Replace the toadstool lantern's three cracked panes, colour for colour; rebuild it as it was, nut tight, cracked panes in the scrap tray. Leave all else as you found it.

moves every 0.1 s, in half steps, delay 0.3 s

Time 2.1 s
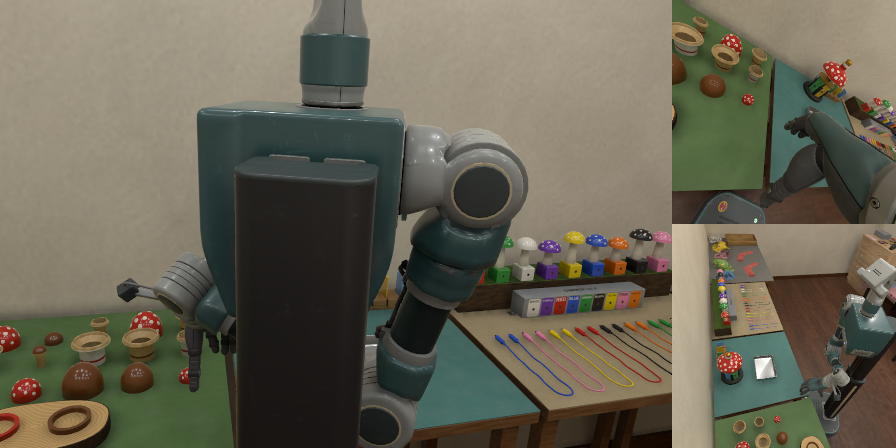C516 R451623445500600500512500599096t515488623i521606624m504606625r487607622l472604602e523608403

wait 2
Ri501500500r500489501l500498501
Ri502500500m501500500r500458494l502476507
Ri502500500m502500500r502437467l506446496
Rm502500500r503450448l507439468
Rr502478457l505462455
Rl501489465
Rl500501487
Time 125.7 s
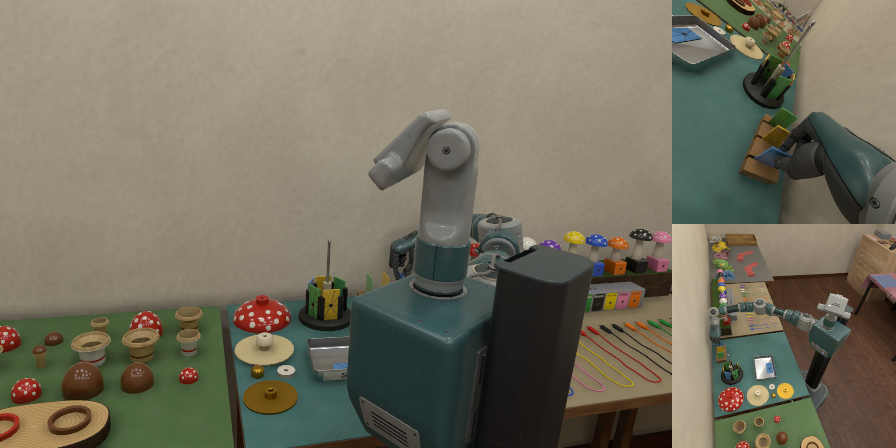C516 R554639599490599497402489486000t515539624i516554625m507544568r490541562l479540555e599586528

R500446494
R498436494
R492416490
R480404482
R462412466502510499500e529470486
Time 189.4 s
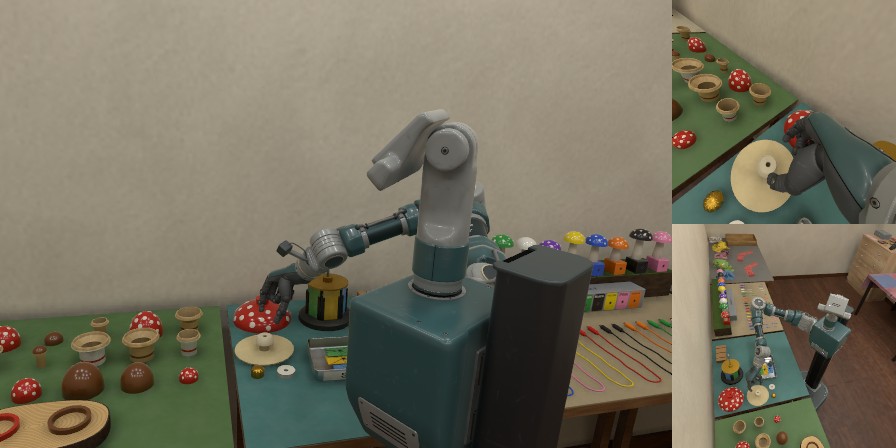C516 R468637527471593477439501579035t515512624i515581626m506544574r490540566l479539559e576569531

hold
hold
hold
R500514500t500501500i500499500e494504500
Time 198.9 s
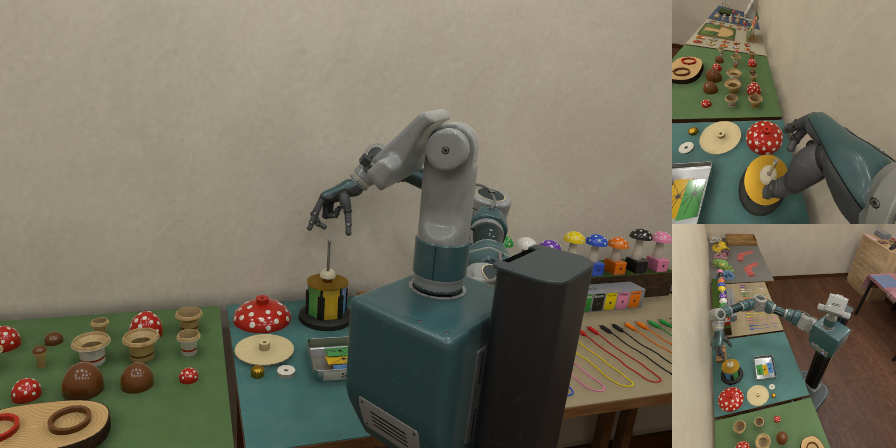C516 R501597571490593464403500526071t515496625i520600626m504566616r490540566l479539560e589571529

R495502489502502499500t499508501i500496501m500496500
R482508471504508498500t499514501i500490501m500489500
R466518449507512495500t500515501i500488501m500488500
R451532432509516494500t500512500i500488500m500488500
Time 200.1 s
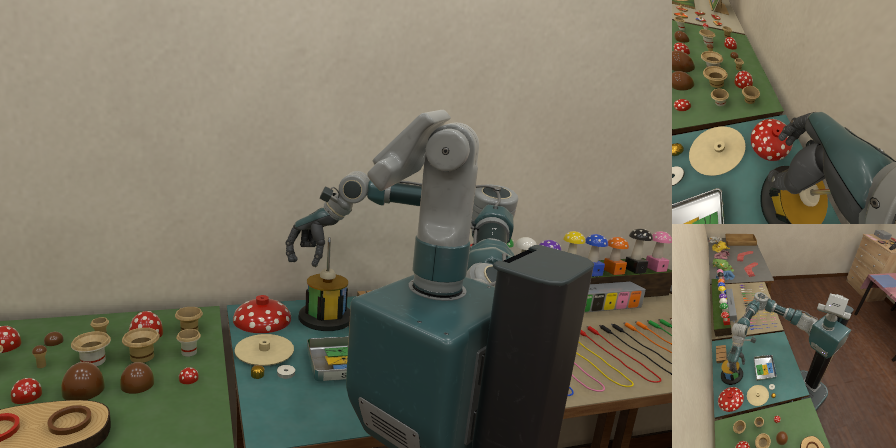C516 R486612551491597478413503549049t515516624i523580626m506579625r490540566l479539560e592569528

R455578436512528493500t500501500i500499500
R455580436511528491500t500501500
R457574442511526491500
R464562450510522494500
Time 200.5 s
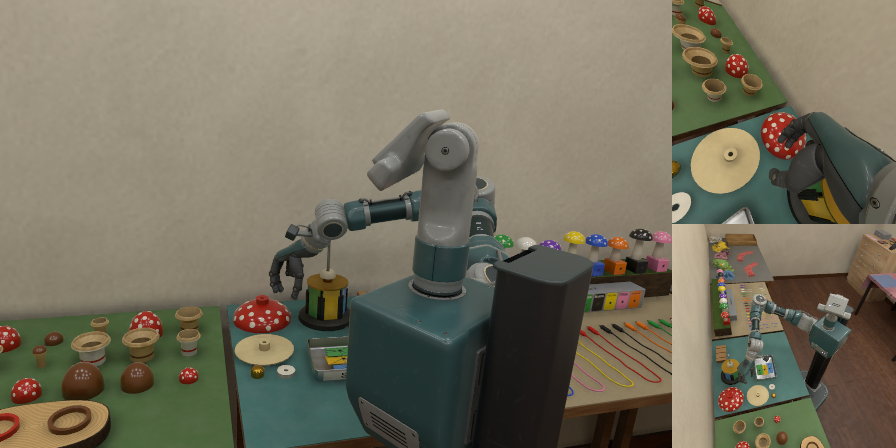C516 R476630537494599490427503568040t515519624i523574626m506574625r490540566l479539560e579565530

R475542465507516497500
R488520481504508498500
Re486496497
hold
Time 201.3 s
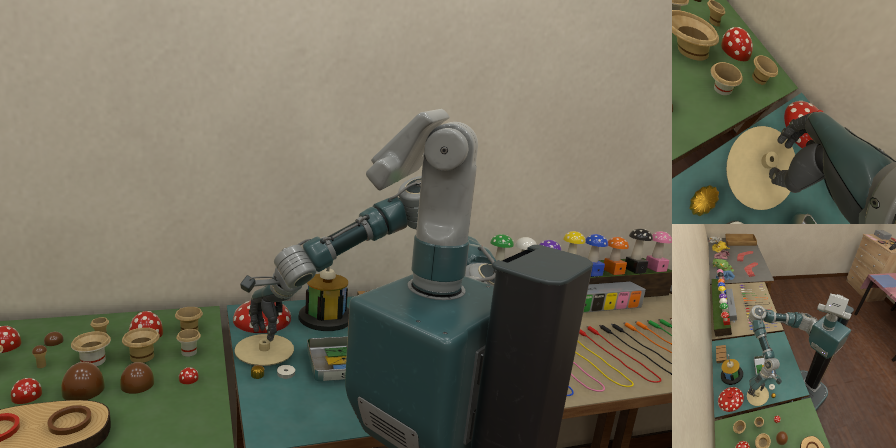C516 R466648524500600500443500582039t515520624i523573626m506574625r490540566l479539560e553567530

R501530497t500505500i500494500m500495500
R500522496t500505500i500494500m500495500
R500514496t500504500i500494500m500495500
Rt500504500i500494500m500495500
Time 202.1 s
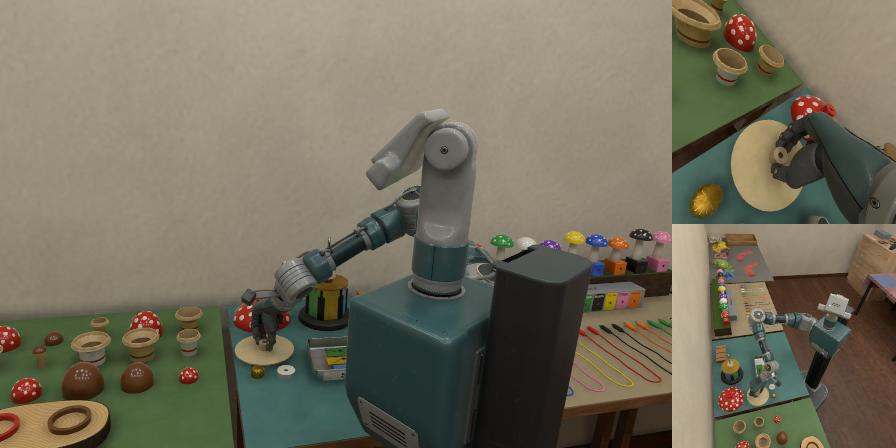C516 R466655524500600500442500582022t515527625i524564626m506565625r490540566l479539560e552572531

Rt500505500i500495499m500499499
R501496497t501514498i499492498m500497498r500501498l500500498
R501494497t501517496i499491498m500495497r500500497l501500497
R499492498r500500497
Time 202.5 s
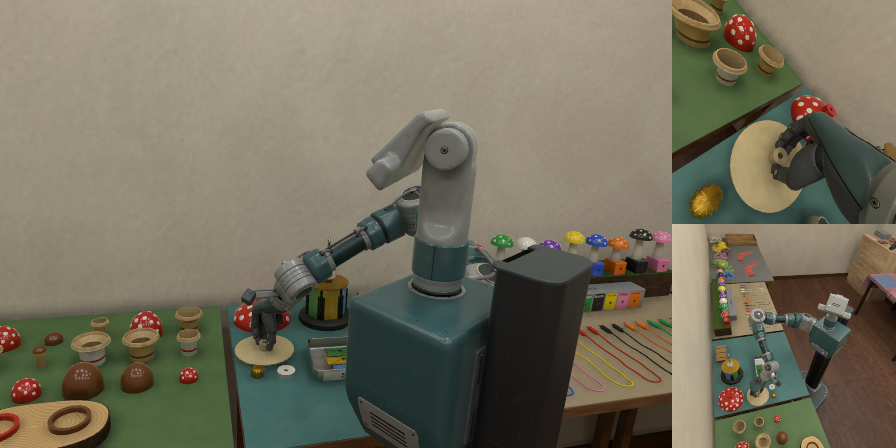C516 R466655524500600500442500582021t515525624i524563626m506559626r490540566l479539560e552572531

R499488498t502516496i498489497m499492497r500500497l501501497
R499482498r500500497
R503466501500498500500t502516495r500500497l500500498
R506444509500494500500t502518495i498489496r500500497l500500498e526466496
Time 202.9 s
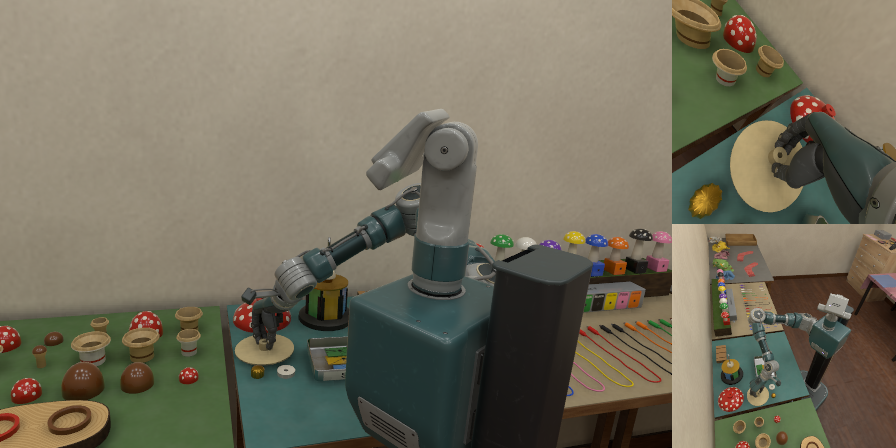C516 R466655524500600500442500582018t515528624i524562626m507560625r490540564l479539557e552571531

R513424521500486500500t503521494i498488496m500492497l500500498
R521412535502476499500t503522493i498487495m500492496r500501497l500501498
R528408547502470499500l500501498
R530408553500466500500
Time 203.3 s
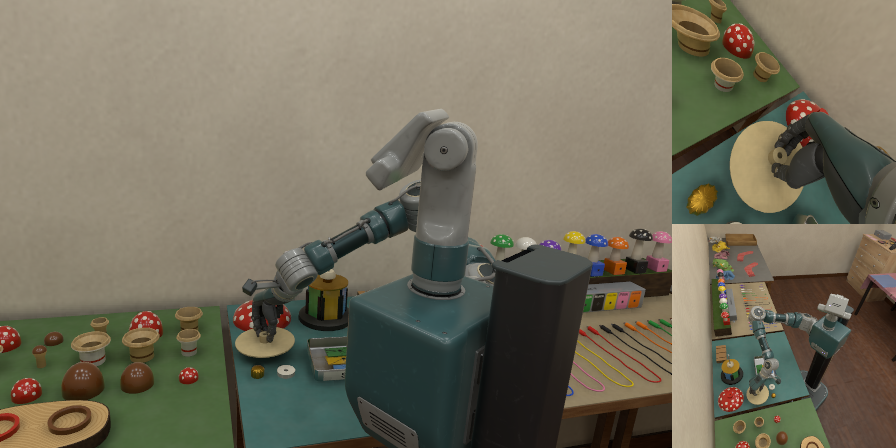C516 R467648525500600500441500581017t515528624i524561626m506558625r490540560l479540554e555568530

R530410553500466500500r499501499l500501499e577486493
R527410551500466500500e568490492
R527410551502466499500e555496493
R529410551502466499500r500502499e545498493
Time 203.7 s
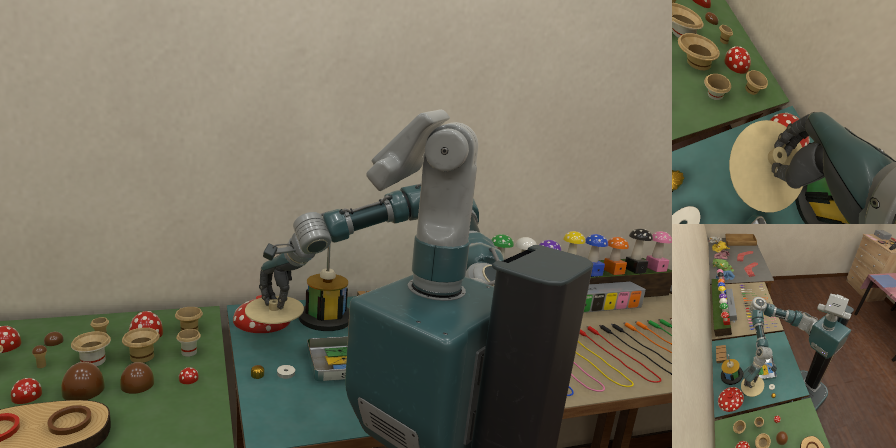C516 R472630534500600500427500568016t515528624i525561626m506558625r490541557l479541552e571562530

R530410553502466499500
R529410551500466500500
R525418546500468500500
R521434537500474500500
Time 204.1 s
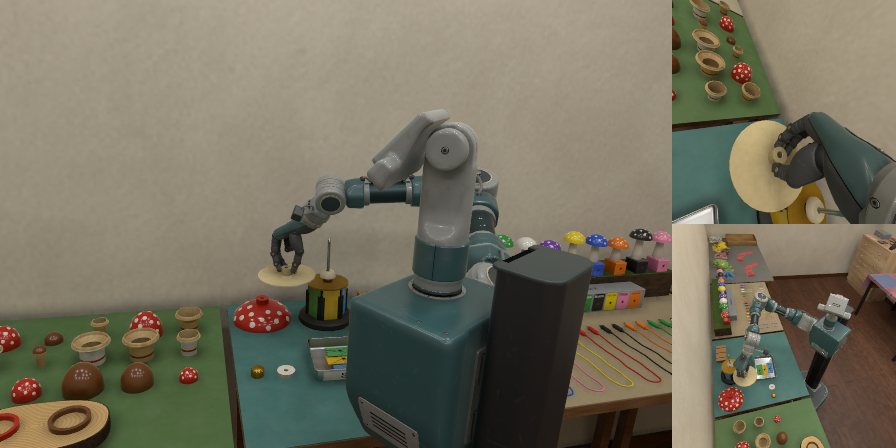C516 R477612545500600500413500549016t515528624i525561626m506558625r490542556l478542551e582560528

R513458523502482499500
R507480508
hold
hold
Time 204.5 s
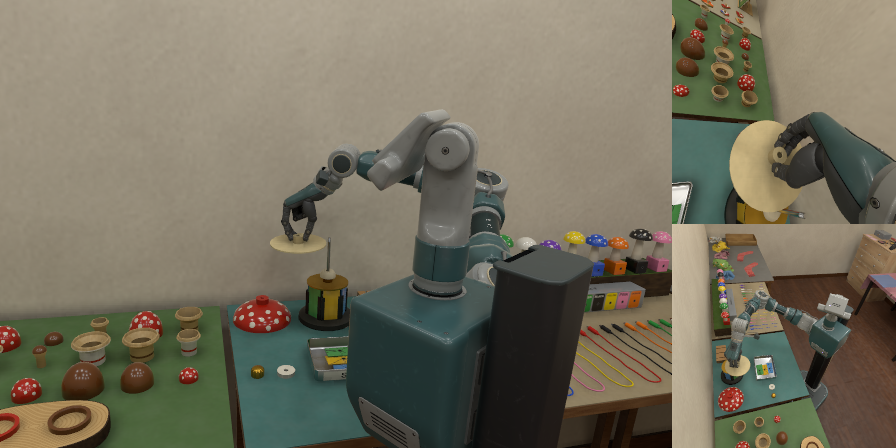C516 R483596554500600499404500529016t515528624i525561626m506558625r490543556l478542551e585561527

Rt504521493i497486495m500493497
R502498499
R519498514
R540498529498500501500
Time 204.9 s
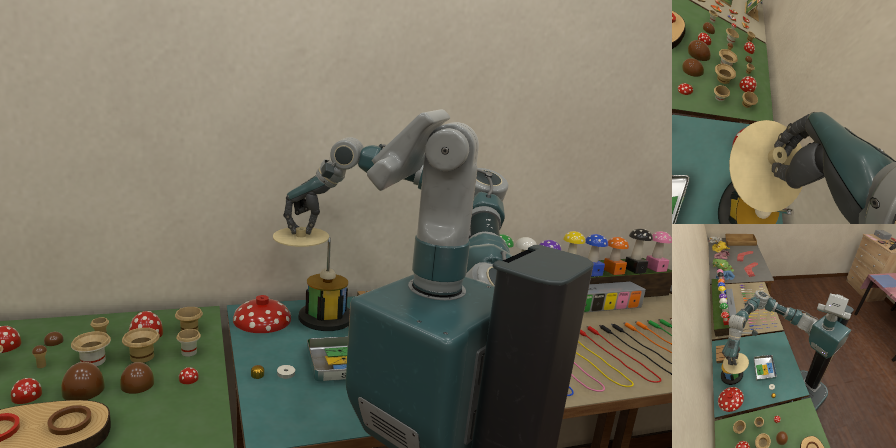C516 R484593556500600500403500526016t515528624i525561626m506558625r490543556l478542551e585561527

R559500545e537516496
R568500550499500503500e539516495
R562498546499500503500
R548500534
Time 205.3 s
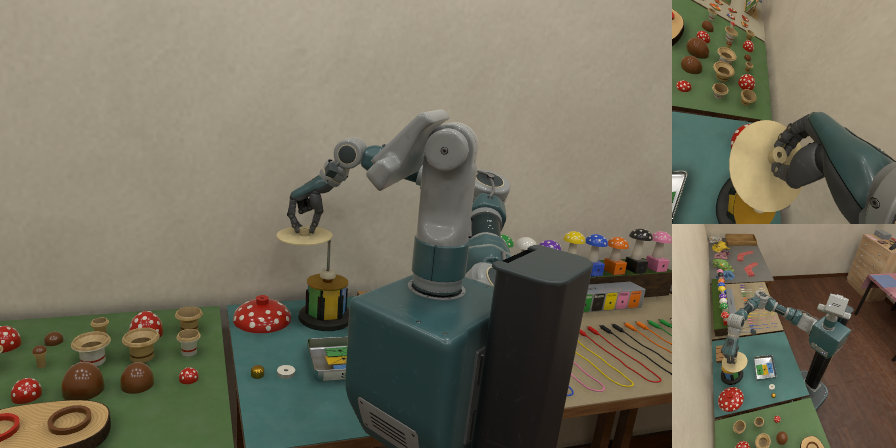C516 R487593559500600500403500526016t515528624i525561626m506558625r490543556l478542551e587562527

R530504520
R515508509
R504512500
R501516497
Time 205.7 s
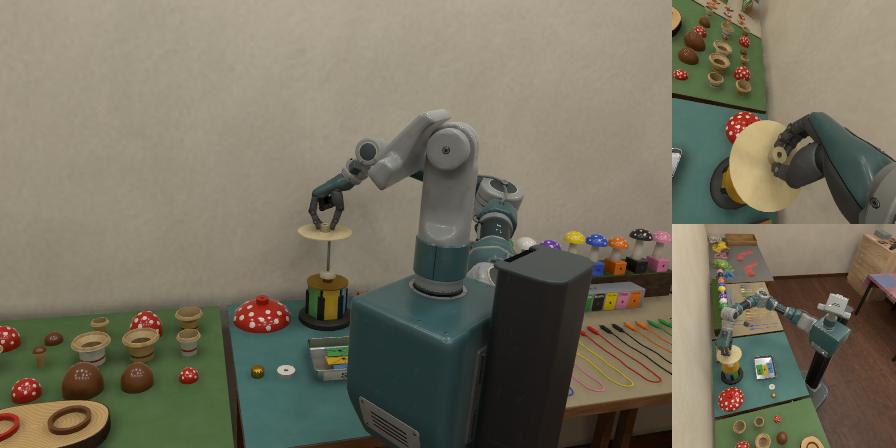C516 R499594569498600498403499526016t515528624i525561626m506558625r490543556l478542551e594565526

R500512496
hold
Ri496485494
hold
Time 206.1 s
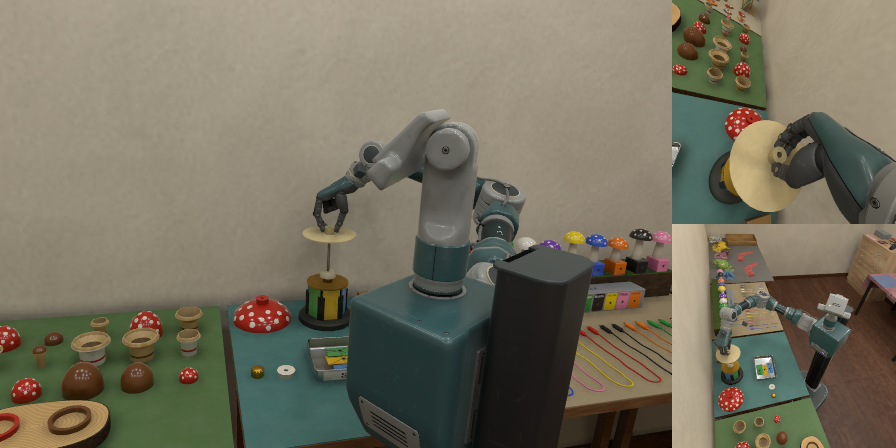C516 R501596570498600498403499525016t515528624i525561626m506558625r490543556l478542551e595567527

hold
R501518497
R501538497
R501554497
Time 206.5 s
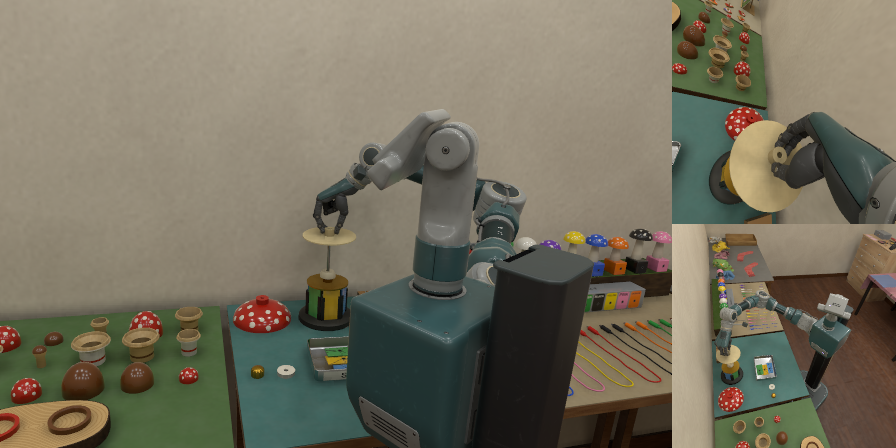C516 R501597570498600498403499526016t515528624i524561626m506558625r490543556l478542551e595567527

R498556496
R500558496e507518501
R500556496e510512498
R500550496
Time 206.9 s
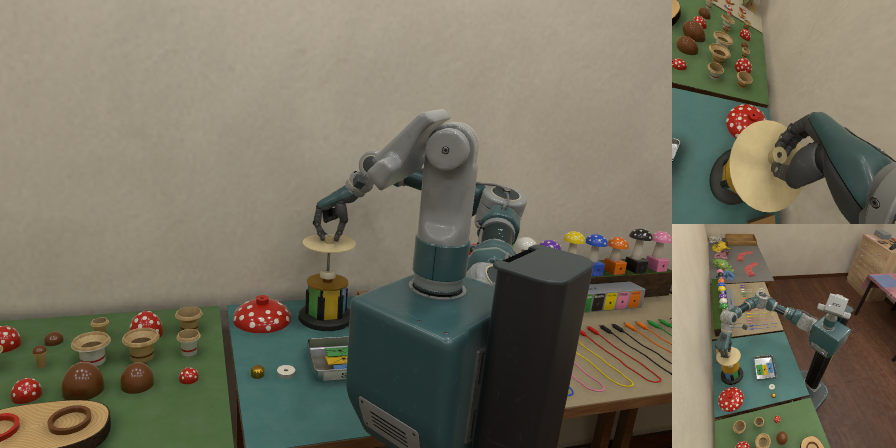C516 R501603570498600498403499526016t516528624i524561626m506558625r490543556l478542551e596570527

R500542494t502516495i498488496m500495498
R500530496t501505499i499496499m500498500
R500516496t500499500i500501500m500501500
Ri500501500
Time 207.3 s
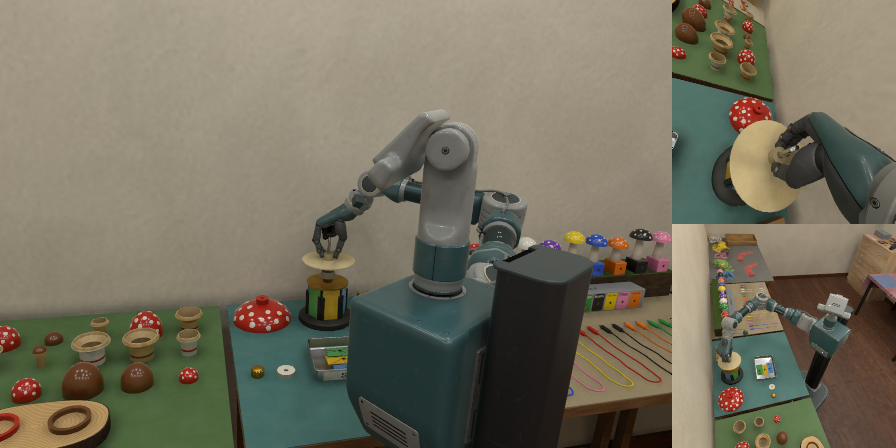C516 R501614570498600498403499526016t516528624i523561626m506558625r490543556l478542551e598573527

R500500496t500499500i500502500m500502500
Rt501498500i500502500m500502500
Rt501495500i500507500m500507500r500499501l500499501
Rt500491500i500510499m500514499r500499502l500500503
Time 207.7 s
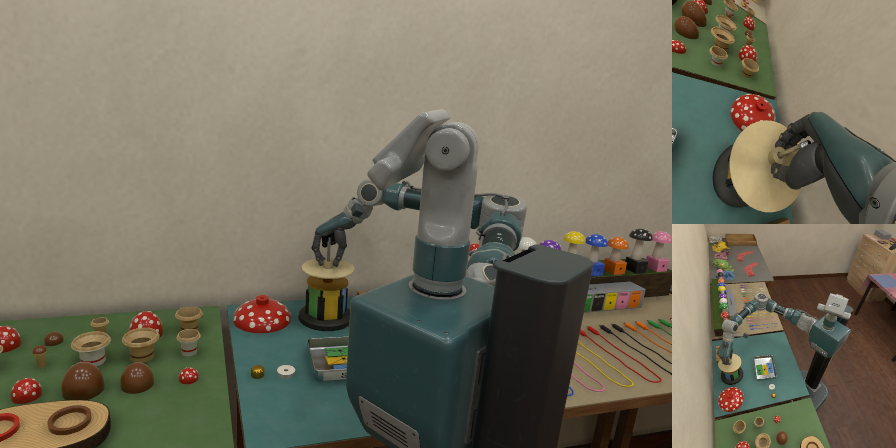C516 R501619570498600498403499526020t515526624i524563626m506560626r490543556l478542551e598574527

Rt499494500m500511500r500498506l500499504
Rt499498500m500506500r500499504
Rt500501500i500501500r500497504l501498505
R500488496t500498500i500503500m500504500r500498503l501498503
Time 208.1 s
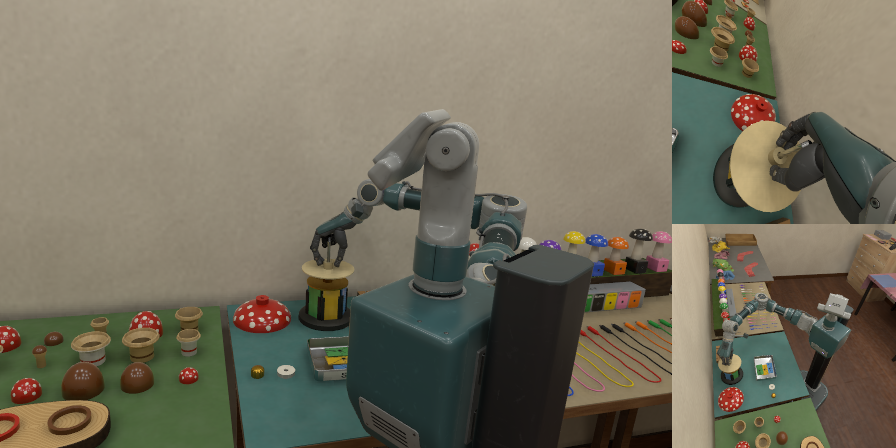C516 R501619570498600498403499526032t516521624i524570626m506568625r490542557l478541552e598574527

R500470496r500499503l501499503
R499446498
R499426498i500501500r500500502l500500501
R499412498r500501502l500500501
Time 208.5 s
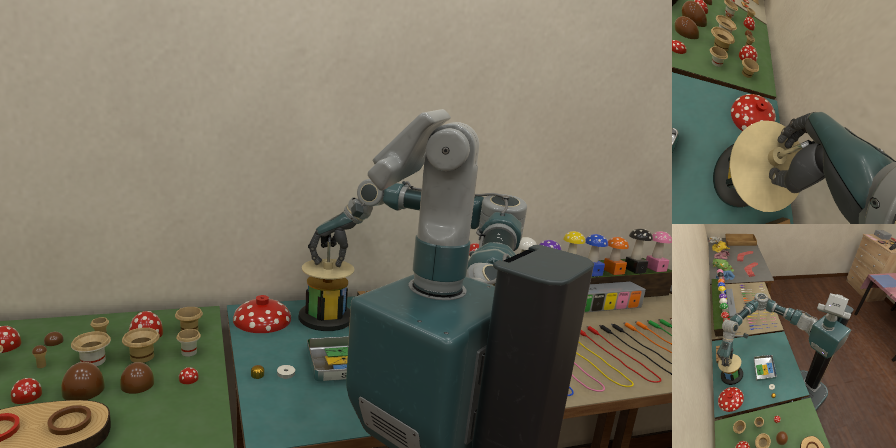C516 R501619570498600498403499526041t515519624i524574625m506575625r490539563l478539558e598574527

R500408496e486468497
R487424488e480470499
R463456474e473474502
R439496462e467482505
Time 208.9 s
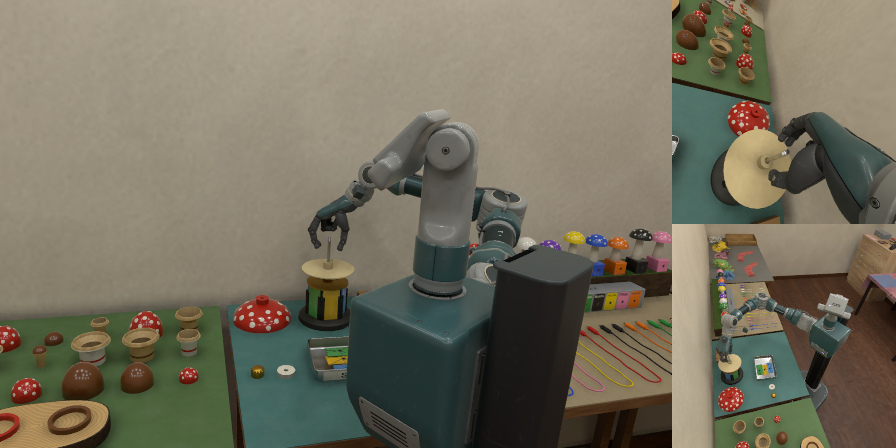C516 R501606570498600498403499526045t515517624i524577625m506577625r490539565l478539559e597571527

R426530457
R424552462
R426566472
R430572483502500499500
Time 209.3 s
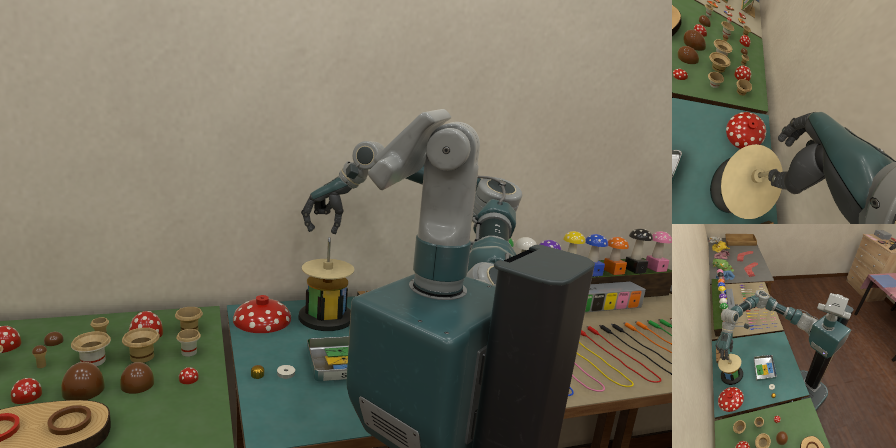C516 R495596566498600498403499526046t515517624i524577625m506577625r490540566l479539560e592565527

R434576492
R435578500e440516511
R438580506
R440580511502500499500
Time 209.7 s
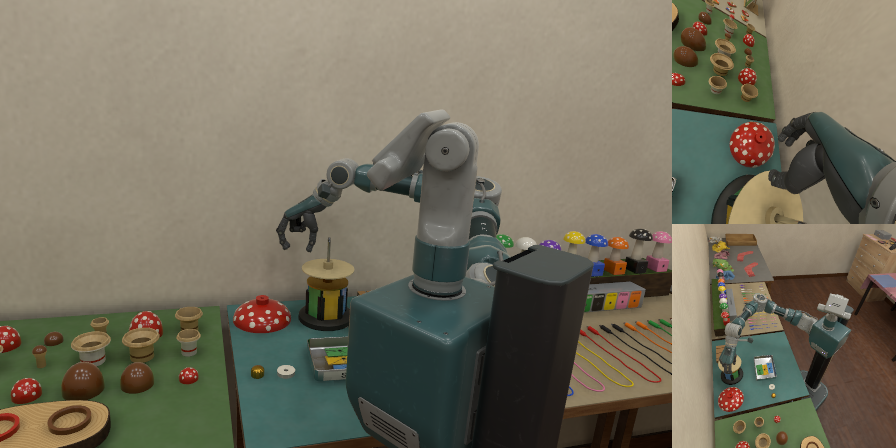C516 R480609561499600499403500526046t515517624i524577625m506578625r490540566l479539560e582566530

R443582513
R449574512
R461558510
R476536505e468518500
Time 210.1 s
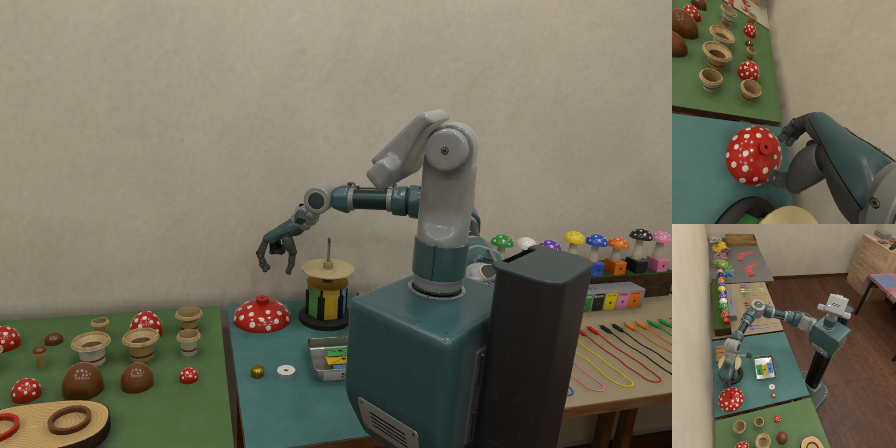C516 R467625562500600499403500526046t515517624i524577625m506578625r490540566l479539560e569570532

R489514500
hold
hold
R501498497
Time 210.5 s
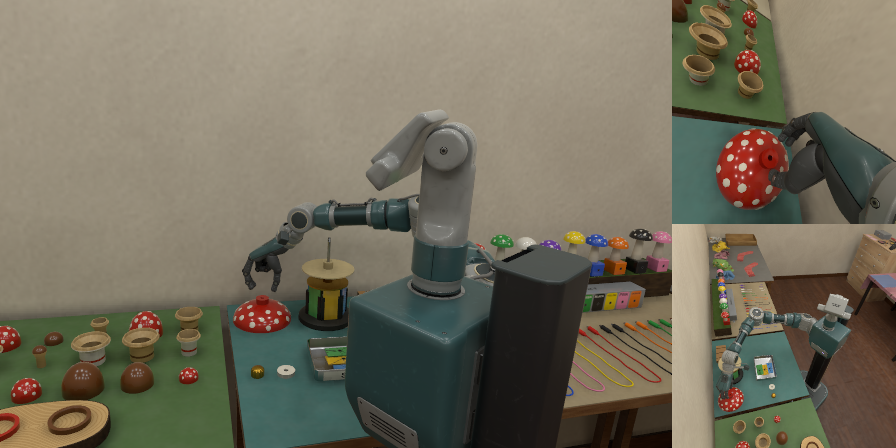C516 R458638565500600499403500525046t515517624i524577625m506578625r490540566l479539560e559576532

R501500497
R502510495
R502522495t500503500i500498500m500497500
R502528495t500505500i500495500m500495500
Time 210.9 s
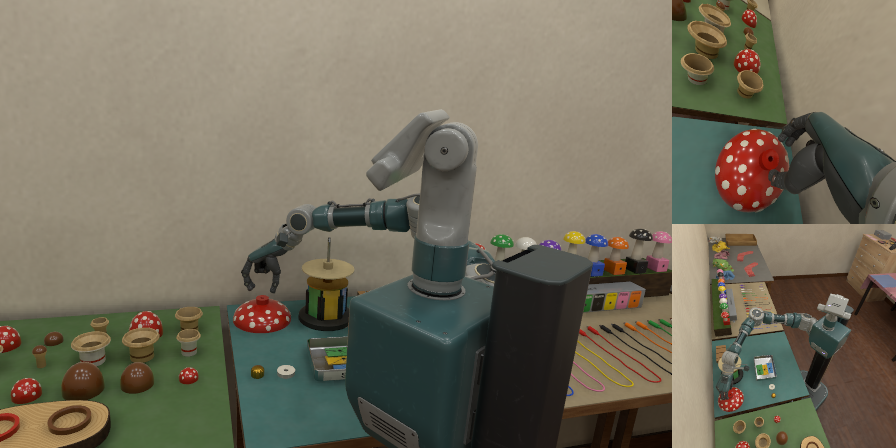C516 R458638565500600500403500526046t515517624i524577625m506578625r490540566l479539560e559576532

R500526496t500505500m500495500
R500520496t500505500i500496500m500495500
R500514496t500504500i500496500m500495500
Rt500504500i500496500m500495500
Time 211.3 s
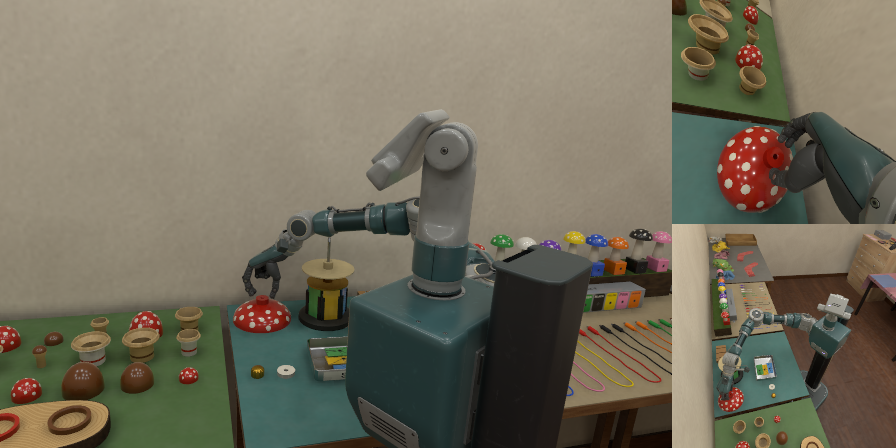C516 R458642565500600500403500526039t515520625i524574625m506574625r490540566l479539560e559578532

Rt500505500i500496500m500495500
Rt500500499i500496500m500495500
Rt500501500i500499500m500499500
Rt501509498i499497499m500497498r500500499l500500499
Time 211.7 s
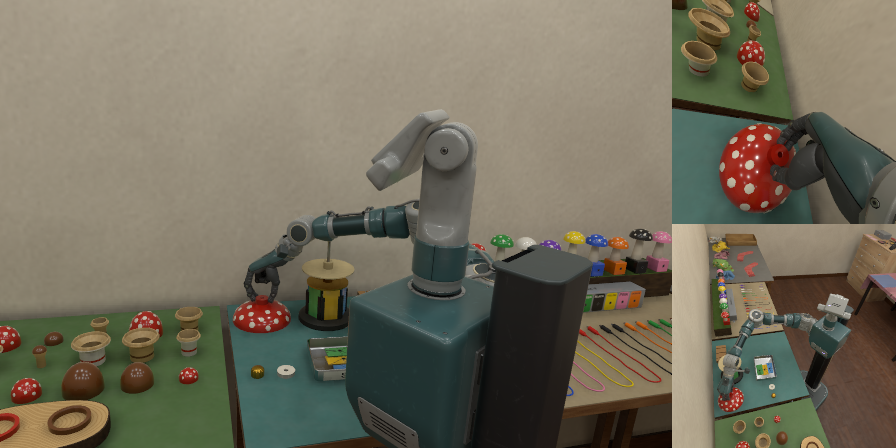C516 R458645565500600500403500526029t515524625i524569625m506568625r490540566l479539560e559579533

Rt501518496i499495498m500495497r500500497l501500497
R501496497t502522494i499491498m499491497
R501494497i499490498m499491497r500500497l501501497
R499490498r500500497l501500497
R498486496i499489497m500491496r500500497l500500498
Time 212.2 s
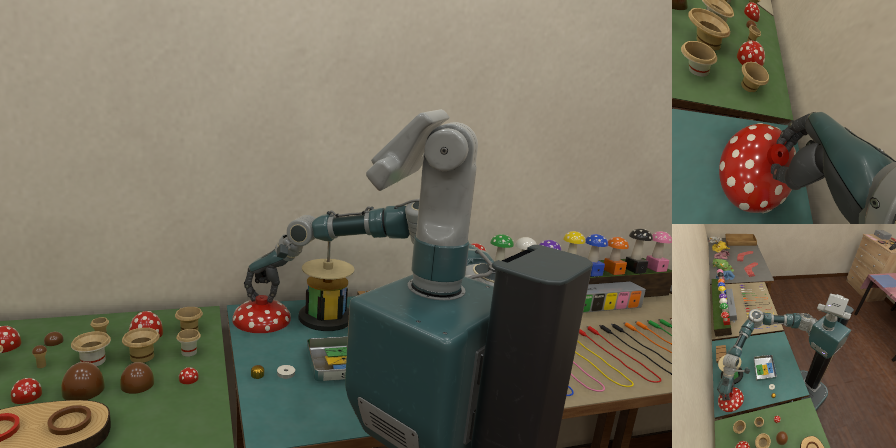C516 R458645565500600500403500526026t515526624i523568625m506566625r490540564l479539558e559579533

R498480496r500500497l500500498
R501464497
R501442497m500491497r500501497l500501498e503476497
R501418497e502464495
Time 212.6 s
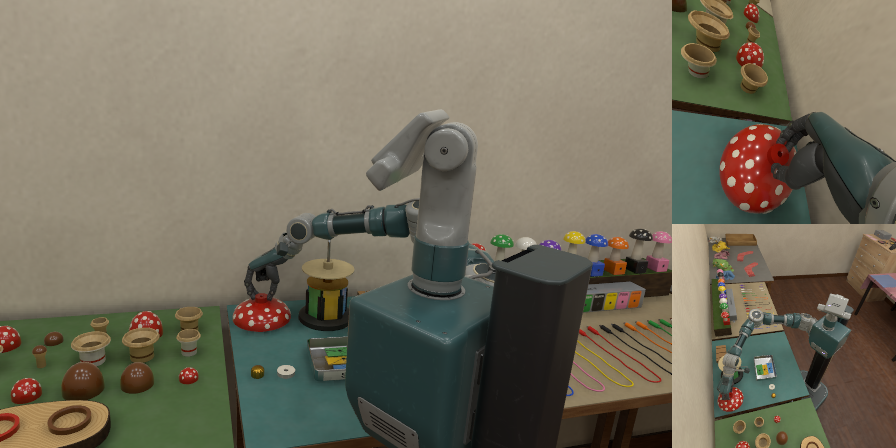C516 R458643565500600500403500526025t515527624i524568625m506566625r490540561l479539555e559579533

R500402496502500499500e501460493
R503394497r499501499l500501499e499458492
R504392498
R506390500
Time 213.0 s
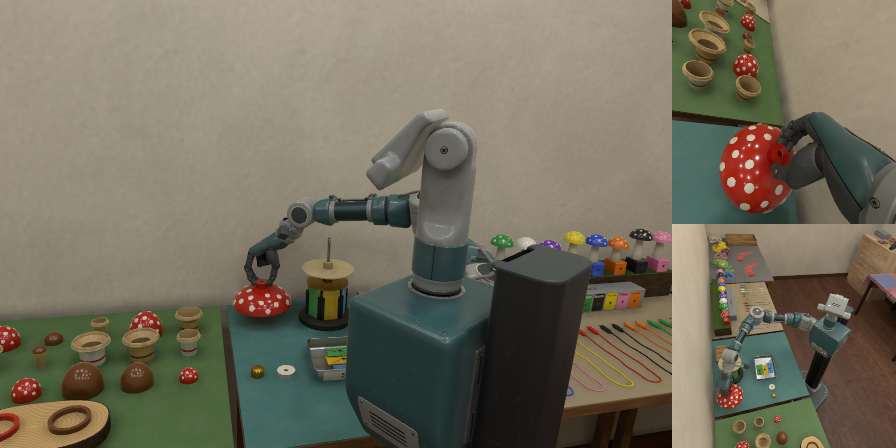C516 R458631565500600500403500526025t515527624i524568625m506566625r490541558l479540553e560574532

R510392498r500501499l500501499
R521396498
R534402499e517464489
R553412502
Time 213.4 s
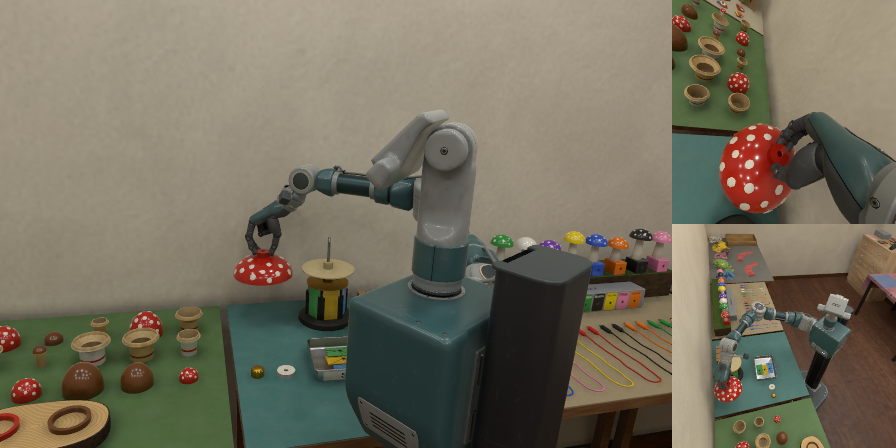C516 R459609565500600500403500526025t515527624i524568625m506565625r490542557l478541552e560565530

R571424504
R574442502
R564458502
R540476499
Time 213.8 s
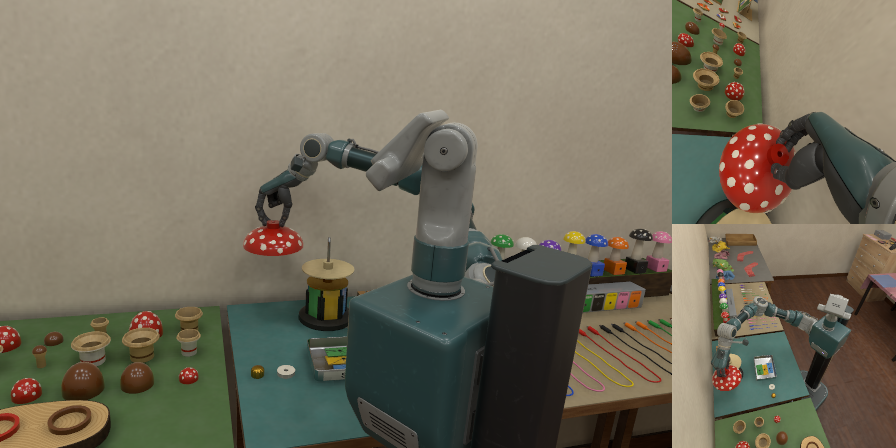C516 R467590565500600500403500526025t515527624i524568625m506565625r490542556l478542551e564558528

hold
R503498497
hold
hold
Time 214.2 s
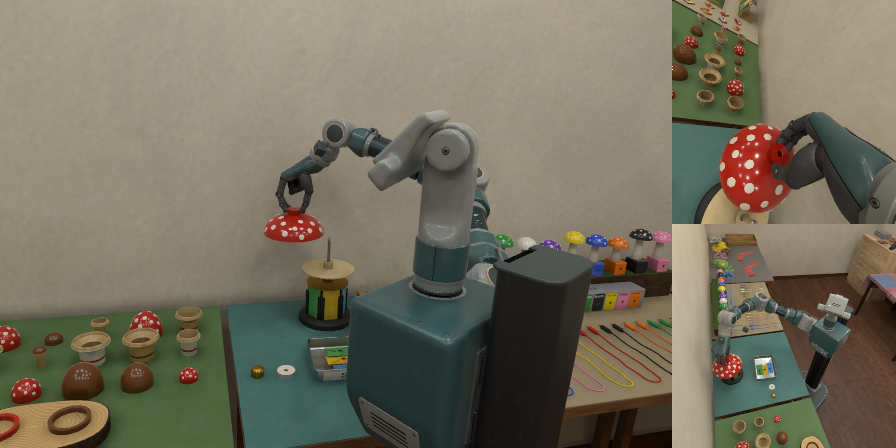C516 R479583566500600500403500526025t515527624i524568625m506565625r490542556l478542551e574557527

R526504500
R554510504498500501500e548512500
R579514509
R586514510
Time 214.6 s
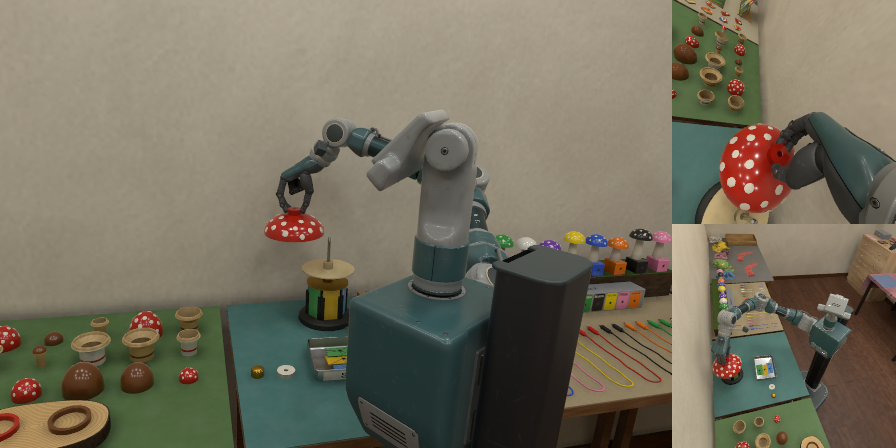C516 R479583566500600500403500526025t515527624i524568625m506565625r490542556l478542551e574557527

R577514510498500501500
R561512506
R538512502
R519514499
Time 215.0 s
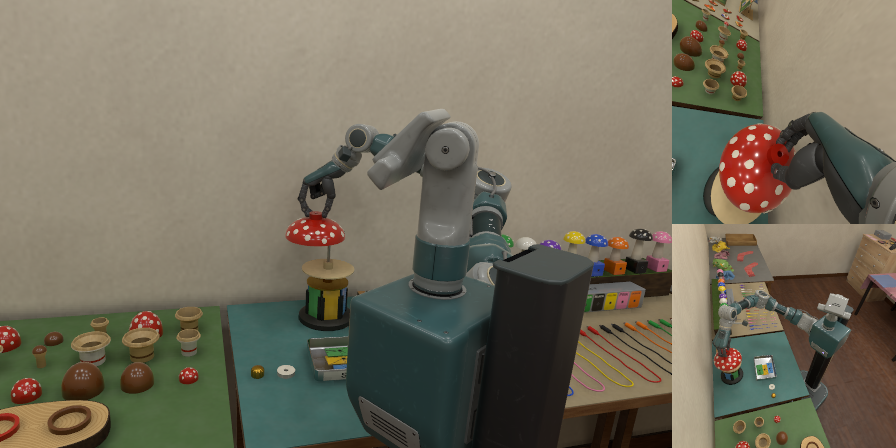C516 R495586569499600499403499526025t515527624i524568625m506565625r490542556l478542551e586561527

R507516497
R503518497
hold
hold
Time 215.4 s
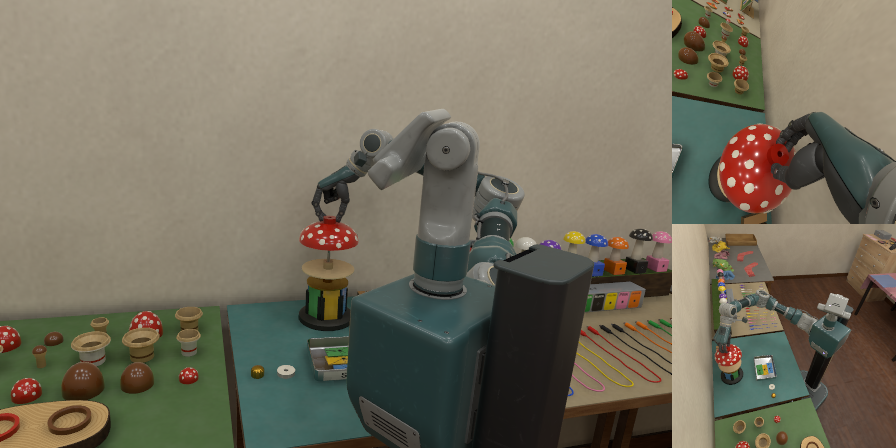C516 R502589570499600498403500526025t515527624i524568625m506565625r490542556l478542551e593565526

R498498496
hold
hold
R500516496
R500536496e510508498
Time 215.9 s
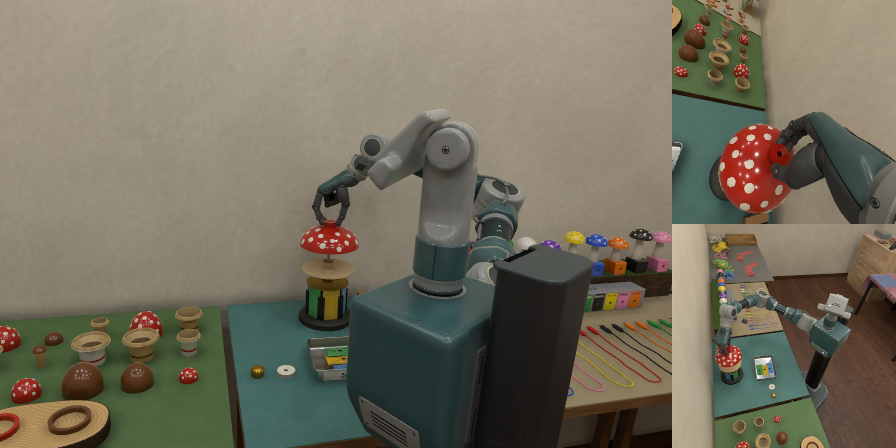C516 R502591570499600498403500526025t515527624i524568625m506565625r490542556l478542551e594566527

R501552497
R501552497
R500550496
R500542496t501515496i498492498m500494498
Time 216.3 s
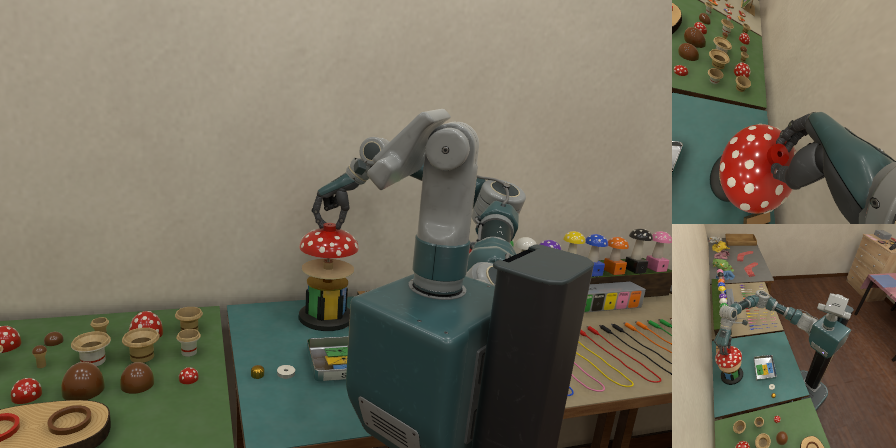C516 R502595570499600498403500526025t515527624i524568625m506565625r490542556l478542551e595567526

R500528496t500505499i499497499m500498499
R501514497t500499500i500501500m500501500
R501504497t500499500i501501500m500501500
Rt500499500i500502500m500502500
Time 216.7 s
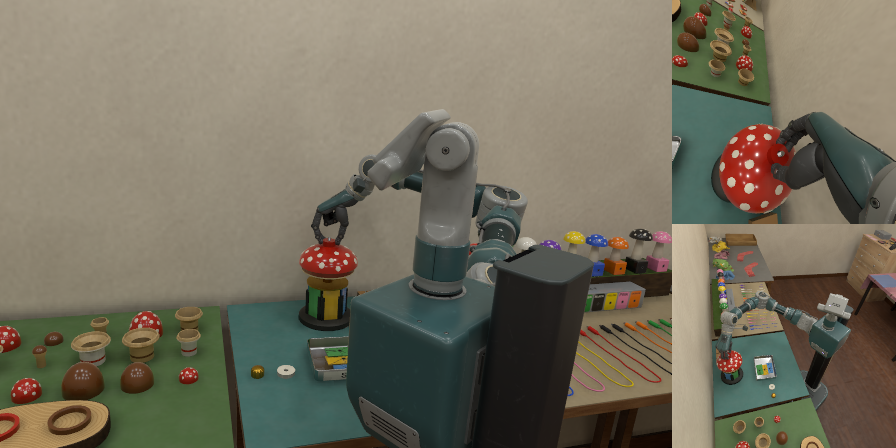C516 R502605570499600498403500526025t515527624i524568625m506566625r490542556l478542551e597570527

Rt500498500i500502500m500502500
Rt500494500i500505500m500506500r500499501l500499501
Rt500492500i500507500m500509500r500497503l500500503
R498490496r500499506l500499504
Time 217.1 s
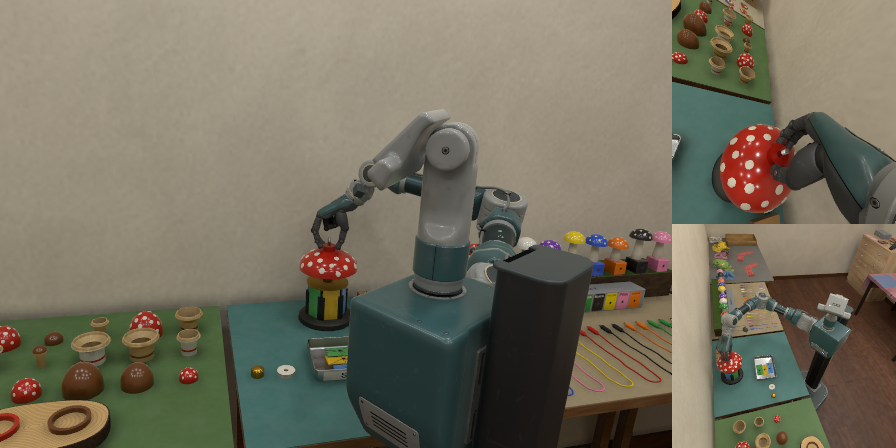C516 R502608570499600498403500526029t515524624i524570625m506568625r490542556l478542551e597571527

R498470496r500499505l501498506
R498452496
R500446496r500500502l500500502
R500456496r500500502l500500502
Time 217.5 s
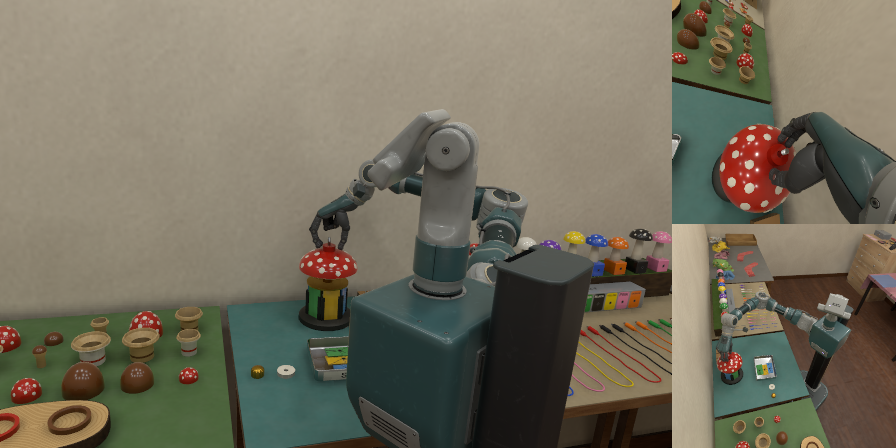C516 R502607570499600498403500526044t515517624i524577625m506576625r490540559l478542554e597571527

R501474497r500500502
Rr500500502
Rr500500502l501499501
hold
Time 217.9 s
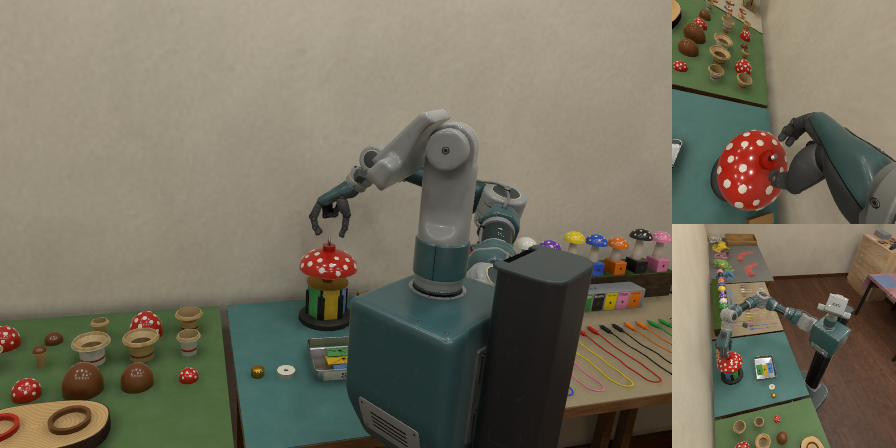C516 R502598570499600498403500526046t515516624i524577625m506577625r490540563l478540558e596568527

hold
Rt500498501i499503501m500497499
Rt500491501i497511501m499484491
Rt500481500i494521500m499472474
Rt500476498i494523498m500471457
Rt500481498i494516497m502483464
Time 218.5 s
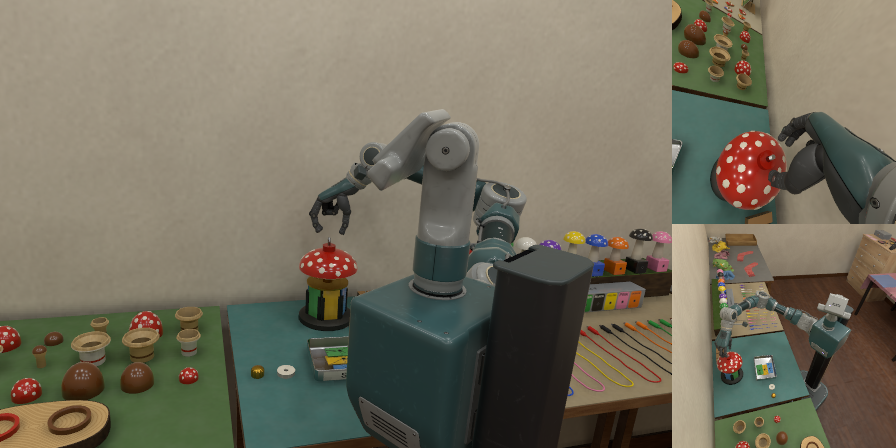C516 R502597570499600498403500526047t515516625i524578626m506577625r490540566l479539560e595568527

Rm501495481
Rm500498493
Rm500500495
R498500496t500504501i500499500m500501496
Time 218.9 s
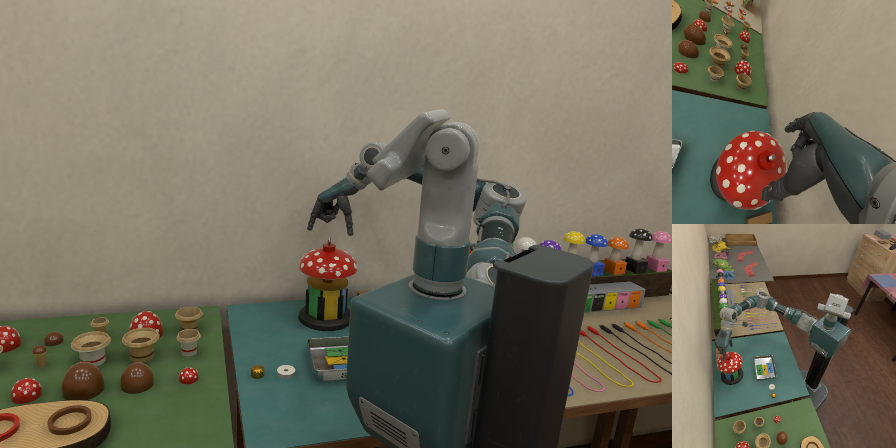C516 R502597570499600498403500526068t515491624i517604625m506544583r490540566l479539560e595568527

R494508479500504500500t500510501i500493501
R486522456500506500500t500514501i500489502e515500494
R480536428500508500500t500512498i500486498
R475546411500510500500t500511492i500486492
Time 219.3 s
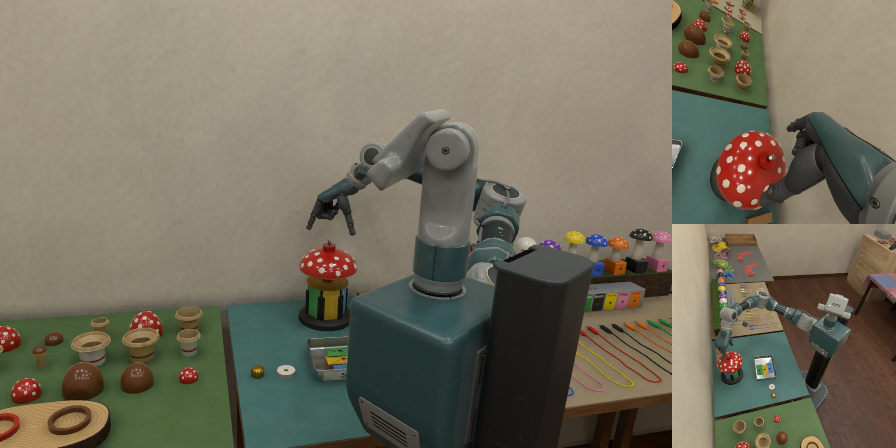C516 R502597570499600498403500526070t515489623i515605624m506543575r490540566l479539560e595568527

R472554404500512500500t501512484i500488487
R472560405500512500500t501510489i500493492
R471562408500512500500t500505500i500495498m500500499r500501499l500500499
R472564410500512500500t500501497i500499496m499500500r500501500e491498504
